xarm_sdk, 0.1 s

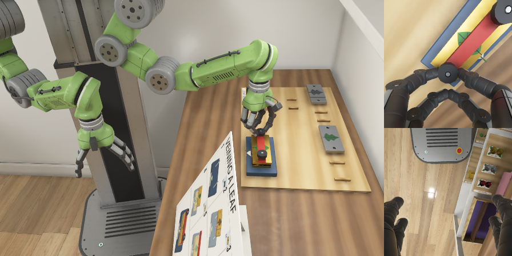R 316 38 92, 0 0 -100, 0 100 0, 126, tips 18 -74 147, 18 74 147, -18 74 147, -18 -74 147. L 213 510 75, 0 0 -100, 43 -90 0, 22, tips 19 18 145, 18 -20 146, -18 -4 146, -18 5 146. Base. Camera 1057 242 755, -79 6 -61, 12 99 -7
right.set_servo_cartesian([315.6, 37.9, 92.0, -179.9, -0.1, 180.0])
right.set_gripper_position(850)
right.move_thumb(18.4, -73.8, 146.7)
right.move_index(18.4, 73.6, 146.7)
right.move_middle(-18.4, 73.6, 146.7)
right.move_ring(-18.4, -73.6, 146.7)
left.set_servo_cartesian([212.7, 510.0, 75.3, -179.8, -0.1, 25.4])
left.set_gripper_position(148)
left.move_thumb(19.0, 18.4, 145.4)
left.move_index(18.4, -19.5, 145.8)
left.move_middle(-18.4, -3.8, 145.9)
left.move_ring(-18.4, 5.2, 145.6)
base.move(0.0, 0.0, 0.0)

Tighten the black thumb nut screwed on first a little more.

right.set_servo_cartesian([315.6, 38.0, 91.9, -180.0, 0.0, 180.0])
left.set_servo_cartesian([211.6, 515.8, 76.5, -179.9, 0.0, 7.2])
left.set_gripper_position(47)
left.move_thumb(18.7, -13.1, 127.8)
left.move_index(18.4, 24.7, 118.1)
left.move_middle(-18.4, 39.1, 110.0)
left.move_ring(-18.4, -37.4, 110.8)
base.move(-0.1, 0.2, 0.0)
